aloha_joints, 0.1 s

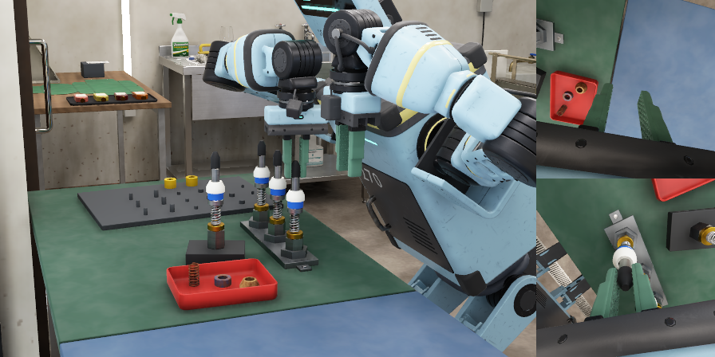R joints 140 -2 -80 97 -70 97 23, 350 93 179, -1 0 -100, 98 -20 0, 17. L joints 156 69 -86 122 122 -113 60, 352 322 242, 0 1 -100, 1 100 1, 32. Torso joints 348. Base. Camera 882 1385 531, -34 -91 -25, -94 35 1
[2.725, 1.197, -1.499, 2.135, 2.131, -1.973, 1.053, 0.29, 2.447, -0.037, -1.395, 1.692, -1.215, 1.685, 0.409, 0.15, 0.348, 0.000, 0.000, 0.000]

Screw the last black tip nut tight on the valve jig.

[2.723, 1.198, -1.500, 2.137, 2.129, -1.971, 1.053, 0.29, 2.501, -0.028, -1.450, 1.693, -1.172, 1.624, 0.826, 0.00, 0.349, 0.000, 0.000, 0.000]
